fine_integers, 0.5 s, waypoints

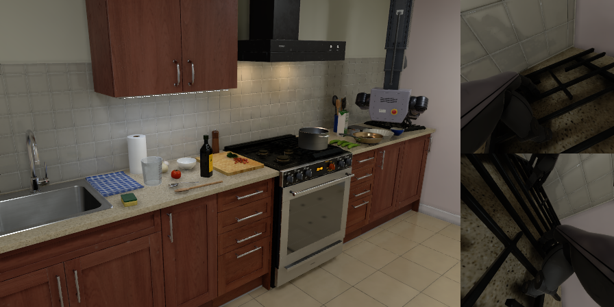R 781 -97 929, 36 -16 -92, 50 86 5, 71, tips 15 3 124, 24 90 125, 5 90 125, -15 96 122, -37 88 109. L 765 146 932, 28 -16 -95, -52 -86 -1, 71, tips 15 -4 124, 24 -90 125, 5 -91 124, -15 -90 121, -38 -95 107. Base. Camera -3186 -364 1660, 83 48 -28, 51 -86 0
78063,-9680,92925,7261,26427,-791,7141,1503,343,12424,2444,9004,12522,500,8964,12483,-1513,9552,12180,-3662,8782,10930,76491,14598,93202,29086,-8129,4893,7143,1474,-433,12403,2445,-9009,12494,500,-9144,12414,-1464,-8998,12124,-3822,-9518,10668,0,0,0

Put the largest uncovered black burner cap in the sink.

77904,-9737,96852,7429,26536,-727,7635,1473,129,12426,2435,9304,12521,500,9244,12497,-1529,9821,12186,-3767,9207,10830,76463,14753,97273,29079,-8272,4987,7888,1476,20,12401,2432,-9379,12523,500,-9387,12472,-1455,-9399,12159,-3943,-10013,10419,-2,3,3
